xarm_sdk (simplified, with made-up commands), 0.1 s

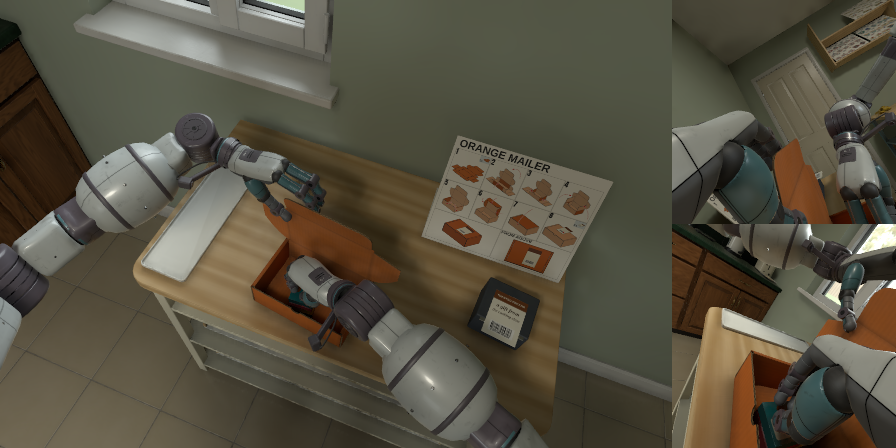R 644 22 893, 15 22 -96, 54 80 27, 6, tips 21 45 153, 30 71 155, 6 72 154. L 738 63 1064, -8 -71 -70, 0 70 -71, 70, tips 24 -13 153, 29 -104 154, 6 -103 154. Base. Camera 224 -156 1823, 55 15 -82, 34 -94 6
right.set_servo_cartesian([643.9, 22.3, 892.6, 164.6, -0.1, 146.2])
right.set_gripper_position(42)
right.move_thumb(21.2, 45.0, 152.6)
right.move_index(30.0, 71.0, 154.8)
right.move_middle(6.1, 71.6, 154.1)
left.set_servo_cartesian([738.0, 63.5, 1063.7, -134.5, -3.5, 176.8])
left.set_gripper_position(501)
left.move_thumb(24.5, -13.1, 153.1)
left.move_index(29.3, -104.3, 154.3)
left.move_middle(5.7, -103.1, 154.4)
base.move(0.0, 0.0, 0.0)

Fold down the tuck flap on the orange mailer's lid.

right.set_servo_cartesian([643.7, 19.0, 880.3, 165.0, -0.1, 146.2])
right.set_gripper_position(198)
right.move_thumb(19.4, 22.7, 155.9)
right.move_index(30.0, 71.5, 154.1)
right.move_middle(6.1, 71.7, 154.2)
left.set_servo_cartesian([730.0, 63.4, 1058.7, -134.6, 5.5, 176.3])
left.set_gripper_position(495)
left.move_thumb(20.6, -13.5, 153.1)
left.move_index(29.9, -103.1, 154.4)
left.move_middle(5.7, -102.9, 154.4)
